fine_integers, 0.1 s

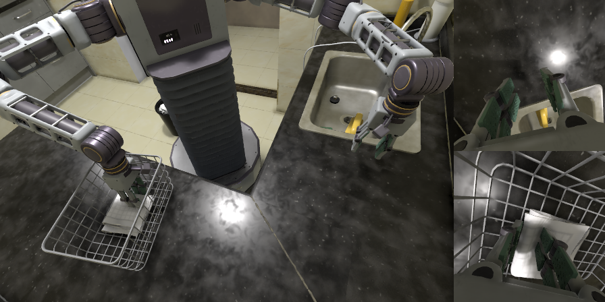R 507 -324 777, 13 -7 -99, 85 -51 15, 35. L 676 364 849, -7 -8 -99, -70 -70 10, 50. Camera 951 -80 1408, -61 10 -78, 34 93 -14
50748,-32386,77704,26162,14845,1186,3450,67644,36412,84881,28109,-11621,-477,5018

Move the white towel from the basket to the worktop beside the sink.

51422,-32783,77547,26168,14869,1137,2539,67666,36384,84888,28102,-11620,-480,5020
